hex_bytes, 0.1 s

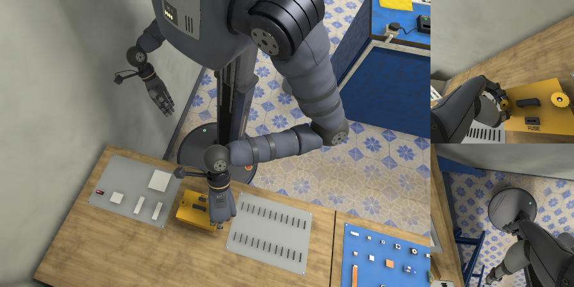R -200 776 527, 62 37 -70, -21 93 31, 96, tips 15 -12 123, 21 106 124, 4 106 125, -13 107 122, -28 104 102. L -4 744 116, 0 100 0, -10 0 100, 16, tips 17 -28 124, 24 -60 125, 6 -60 125, -10 -40 62, -21 -39 56. Base. Camera 847, -1 90 44, 100 1 0

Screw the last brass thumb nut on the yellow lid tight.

8008008008008008000008008008008008008008008008008008008008008008008008008008007FAAB3FBA7FB7ED7F98008008008028127F18018017F47FA7FF7F0800800800
